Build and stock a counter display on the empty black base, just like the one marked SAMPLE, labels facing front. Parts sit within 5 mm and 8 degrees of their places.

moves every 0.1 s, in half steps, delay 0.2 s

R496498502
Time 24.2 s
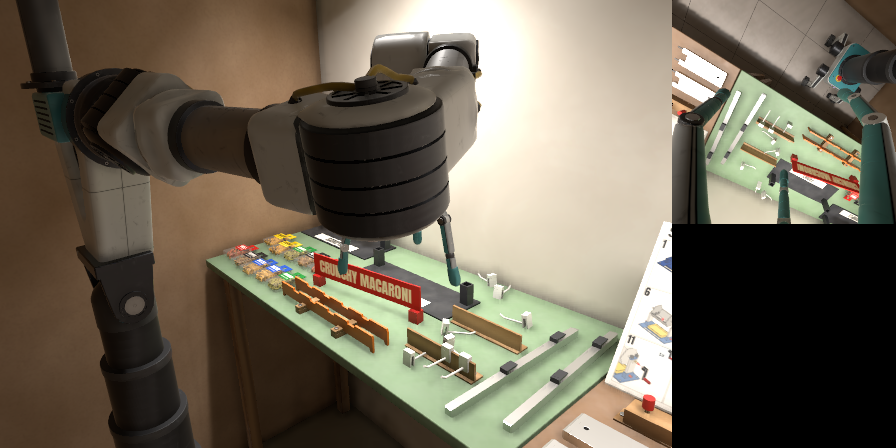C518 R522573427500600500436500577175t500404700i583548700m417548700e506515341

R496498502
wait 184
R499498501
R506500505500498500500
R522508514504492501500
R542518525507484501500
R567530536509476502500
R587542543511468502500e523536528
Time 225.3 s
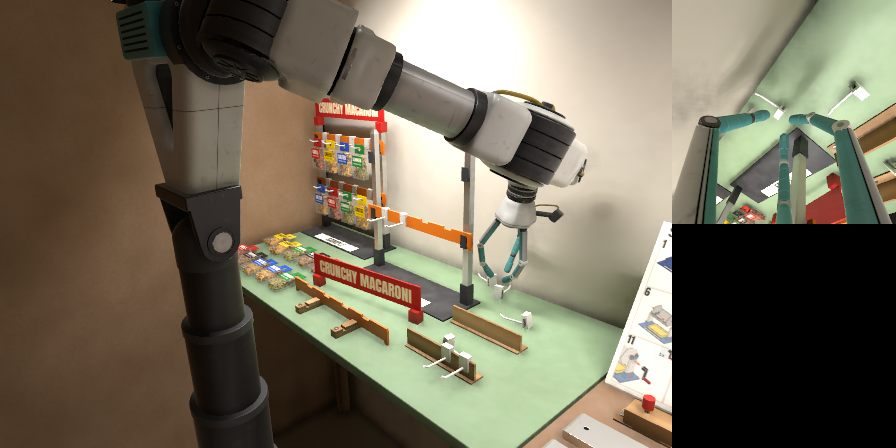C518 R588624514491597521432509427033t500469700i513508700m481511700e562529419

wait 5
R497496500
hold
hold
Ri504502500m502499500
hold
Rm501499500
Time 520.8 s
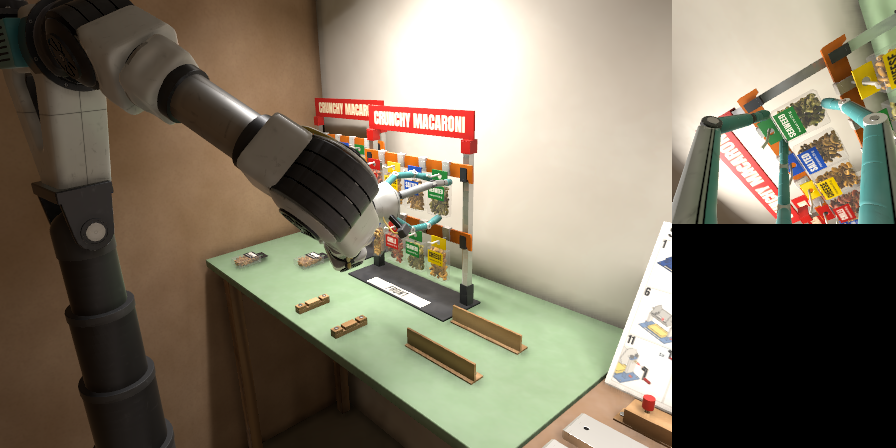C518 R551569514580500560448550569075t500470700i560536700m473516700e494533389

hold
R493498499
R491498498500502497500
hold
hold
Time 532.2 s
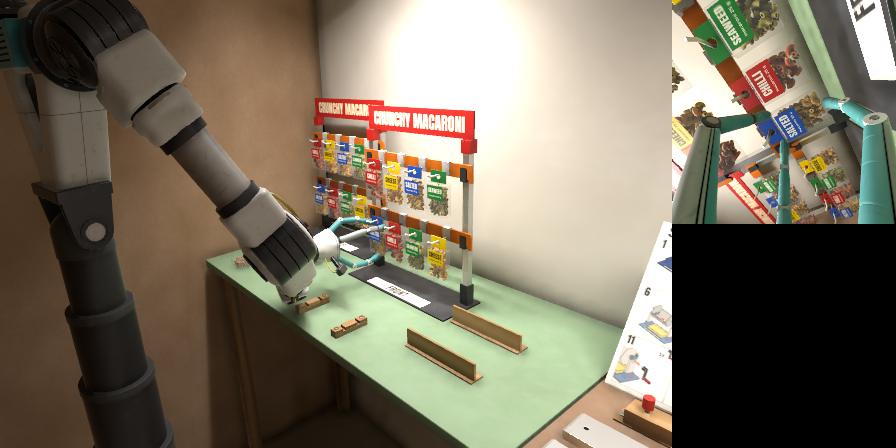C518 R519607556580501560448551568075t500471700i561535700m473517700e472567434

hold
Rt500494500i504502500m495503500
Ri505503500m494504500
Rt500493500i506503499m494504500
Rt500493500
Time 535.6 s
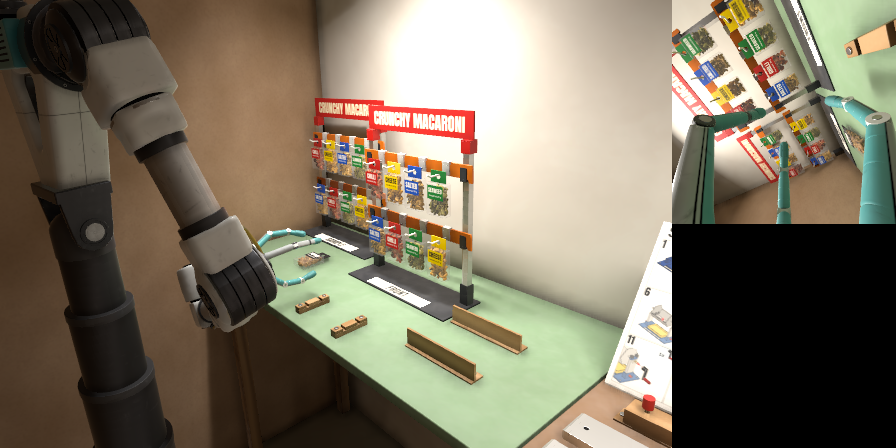C518 R476606534579501562447552567089t500462700i566538699m467519700e458574416

hold
hold
hold
hold
hold
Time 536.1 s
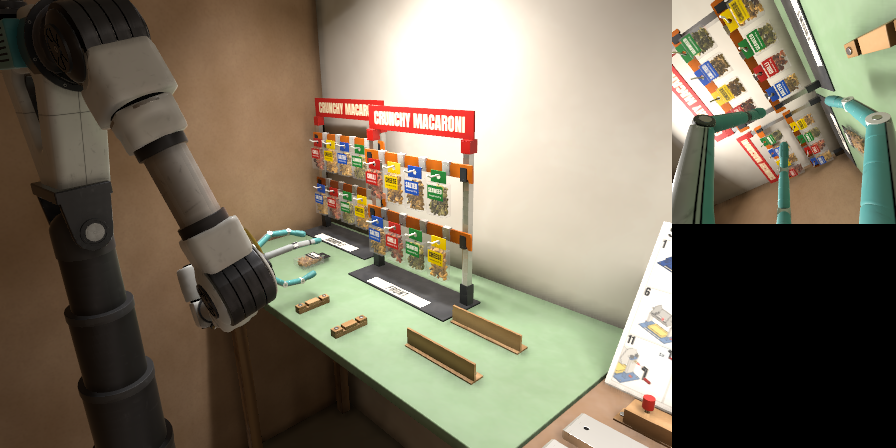C518 R476606534579501562447552567089t500462700i566538699m467519700e458574416

done
